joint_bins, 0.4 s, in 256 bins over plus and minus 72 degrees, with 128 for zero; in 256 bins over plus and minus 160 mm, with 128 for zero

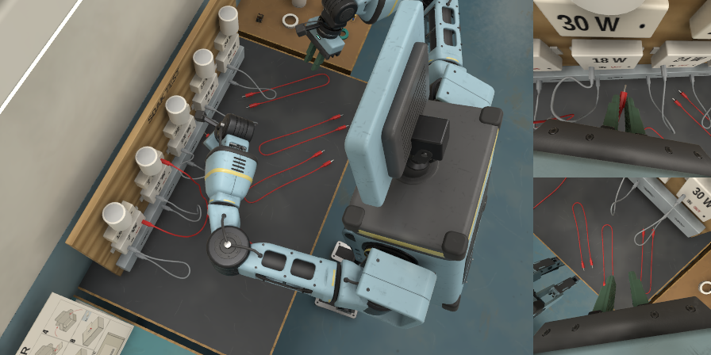R joints 125 76 -90 125 103 -84 -7, 401 -311 288, 16 23 -96, 83 -56 0, 24. L joints 108 13 -92 87 62 -73 63, 587 -19 194, 48 -14 -87, -27 -96 1, 11. Torso joints 460. Base. Camera 219 489 1446, 13 -34 -93, -92 -39 1

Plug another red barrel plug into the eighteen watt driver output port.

128 128 128 128 128 128 128 56 124 109 126 100 123 124 144 0 127 128 128 128
